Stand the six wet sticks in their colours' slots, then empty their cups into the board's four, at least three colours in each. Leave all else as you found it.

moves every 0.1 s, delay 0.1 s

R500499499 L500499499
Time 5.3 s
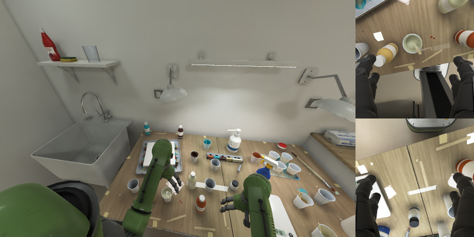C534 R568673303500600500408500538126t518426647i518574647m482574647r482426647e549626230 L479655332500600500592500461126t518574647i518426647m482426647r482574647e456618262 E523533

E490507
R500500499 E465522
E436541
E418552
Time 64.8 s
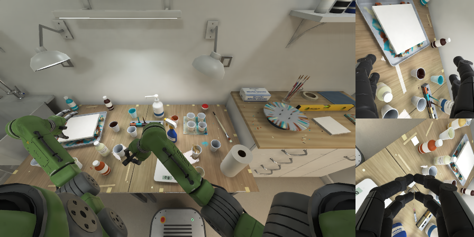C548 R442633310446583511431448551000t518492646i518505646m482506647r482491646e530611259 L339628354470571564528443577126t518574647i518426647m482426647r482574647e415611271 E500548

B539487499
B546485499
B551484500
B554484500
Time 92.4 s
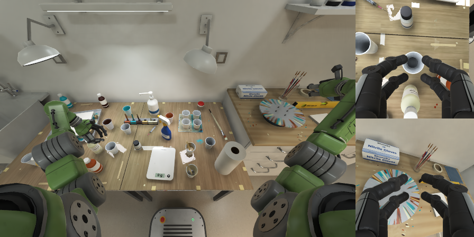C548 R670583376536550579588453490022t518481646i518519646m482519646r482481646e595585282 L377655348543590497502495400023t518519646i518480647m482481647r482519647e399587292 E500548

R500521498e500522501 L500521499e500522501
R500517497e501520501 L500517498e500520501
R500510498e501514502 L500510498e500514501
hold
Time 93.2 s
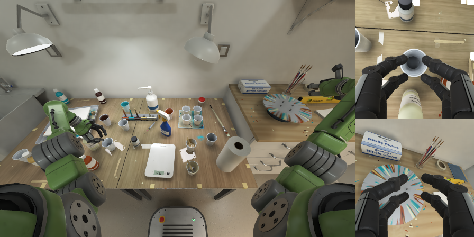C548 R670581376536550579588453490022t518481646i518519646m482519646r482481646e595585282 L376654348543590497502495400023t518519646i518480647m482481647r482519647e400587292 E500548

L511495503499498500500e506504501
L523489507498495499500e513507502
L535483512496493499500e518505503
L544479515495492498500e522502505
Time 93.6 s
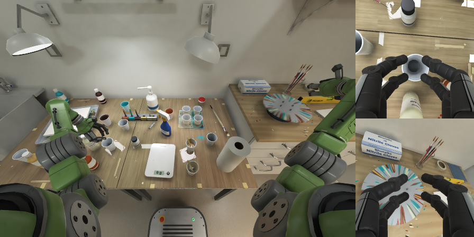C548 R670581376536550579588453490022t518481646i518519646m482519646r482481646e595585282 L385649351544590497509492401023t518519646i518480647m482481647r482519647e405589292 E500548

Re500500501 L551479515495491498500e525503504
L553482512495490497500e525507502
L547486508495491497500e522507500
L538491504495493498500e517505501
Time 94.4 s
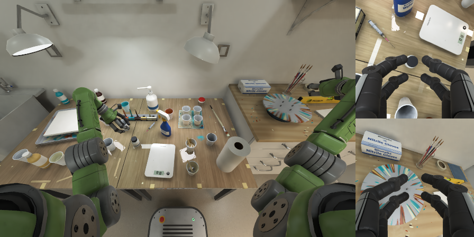C548 R670582376536550579588453490022t518481646i518519646m482519646r482481646e595585282 L422640357548587496531479407023t518519646i518480647m482481647r482519647e423592290 E500548

L544497494496492498500
L537498493497493498500
L530499493497494498500e513507492
Re501500502 L528499492496495498500e512511492
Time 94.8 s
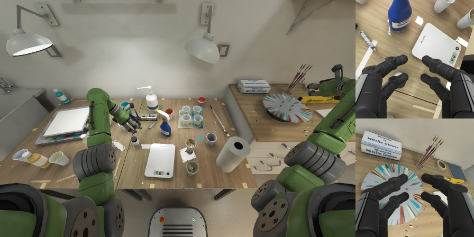C548 R670581376536550579588453490022t518481646i518519646m482519646r482481646e595585283 L438638355550586497541473413023t518519646i518480647m482481647r482519647e430594284 E500548

L534499488496493498500e515510487
L542499484495491498500
L540500482495492498500
L534500483496494498500
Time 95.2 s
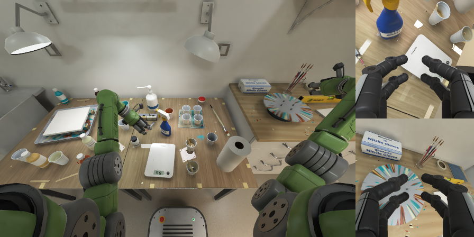C548 R670580376536550579588453490022t518481646i518519646m482519646r482481646e595584282 L455637350552585497550467420023t518519646i518480647m482481647r482519647e437596276 E500548

L527500485497495498500
L523501486497495498500
L525502483497494498500
L528502479496493498500
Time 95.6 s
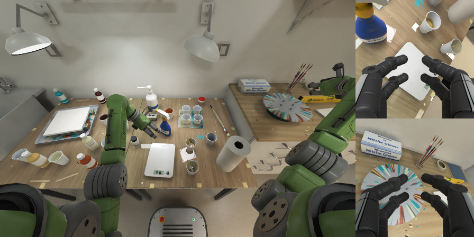C548 R670580376536550579588453490022t518481646i518519646m482519646r482481646e595584283 L465638344554584498555463425023t518519646i518480647m482481647r482519647e442601269 E500548

L530503475496493498500
L530503474496493498500
L529505472496493498500
L528506471495493498500
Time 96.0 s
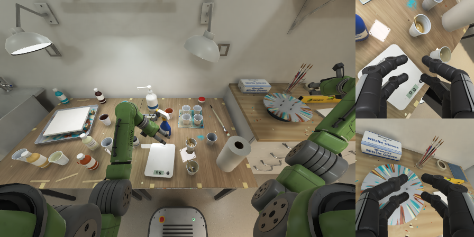C548 R670580376536550579588453490022t518481646i518519646m482519646r482481646e595584283 L479639334556583499562458434023t518519646i518480647m482481647r482519647e445608259 E500548

L526508470495493498500
L525510469496493498500
L524513467496492498500
L523515465495492498500
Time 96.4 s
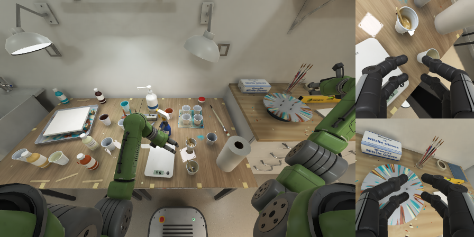C548 R670580377536550579588453490022t518481646i518519646m482519646r482481646e595584283 L492644320558582501569452446023t518519646i518480647m482481647r482519647e446612245 E500548

L521516465495493498500
L519516468496493498500
L514513476497495498500
L508508484498497499500
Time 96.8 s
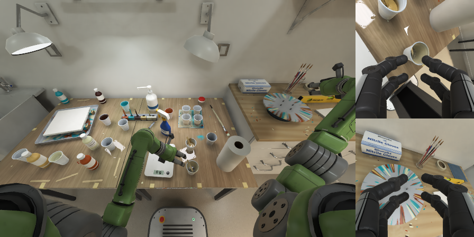C548 R670580377536550579588453490022t518481646i518519646m482519646r482481646e595584283 L501650307559581502573448456023t518519646i518480647m482481647r482519647e443615233 E500548

L503503492
L501501497
L499500499500500499500
hold
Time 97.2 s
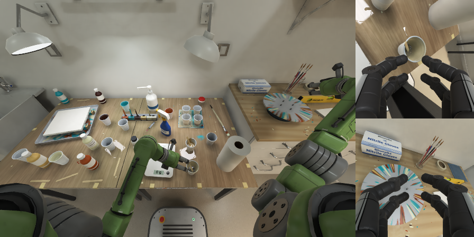C548 R670581377536550579588453490022t518481646i518519646m482519646r482481646e595584283 L502651305560580502573447457023t518519646i518480647m482481647r482519647e442615231 E500548

hold
hold
hold
hold
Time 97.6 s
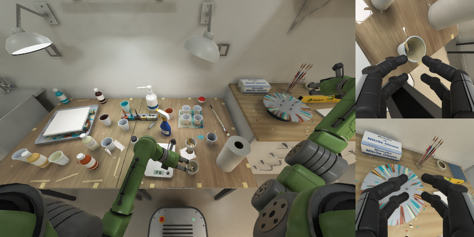C548 R670580377536550579588453490022t518481646i518519646m482519646r482481646e595584283 L502651305560580502573447457023t518519646i518480647m482481647r482519647e442615231 E500548

L499499499
hold
hold
hold
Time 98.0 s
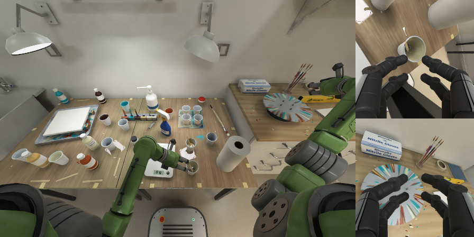C548 R670580377536550579588453490022t518481646i518519646m482519646r482481646e595584283 L501651305560580502573447457023t518519646i518480647m482481647r482519647e442615231 E500548

Re500499500 L502503508500501500500e503506512
L505506517500502500500
L507507522500502500500
L508507524500502500500
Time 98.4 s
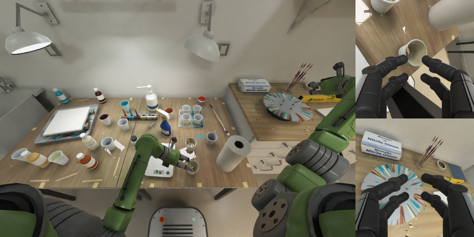C548 R670579377536550579588453490022t518481646i518519646m482519646r482481646e595583283 L503652310560580501572447456023t518519646i518480647m482481647r482519647e445616238 E500548

L509510521500503500500
L509511517
L510513510501501500500
L509512504
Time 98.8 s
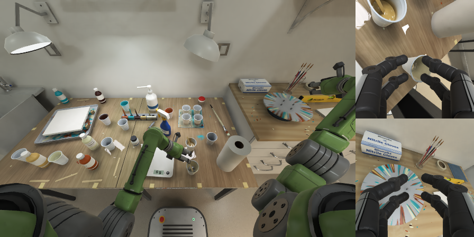C548 R669580377536550579588453490022t518481646i518519646m482519646r482481646e594583283 L508658319560580498570447453023t518519646i518480647m482481647r482519647e447618247 E500548

L505507500
hold
hold
L499499500t500498500i500504499m500503500r500497500
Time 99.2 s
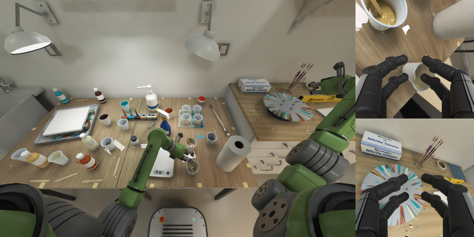C548 R669580377536550579588453490022t518481646i518519646m482519646r482481646e594583283 L510660319560580498570447453023t518519646i518480647m482481647r482519647e447619247 E500548

Lt500496500i500506499m500505500r500495500
Li500506500
Lt500496500i500505500m500505500r500495500
Lt500496500i500504500m500505500r500495500
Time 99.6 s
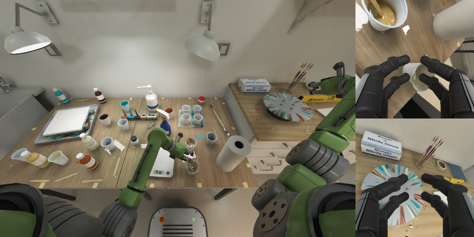C548 R669580377536550579588453490022t518481646i518519646m482519646r482481646e594583283 L510660319560580499570447453014t518515646i518485647m482485647r482515647e448619247 E500548

Lt500496501i500505500m500505500r500495500
Lt500496500i500505500m500505500r500495500
Lt500496500i500505500m500505500r500495500
Lt500495500i500505500m500505500r500495500
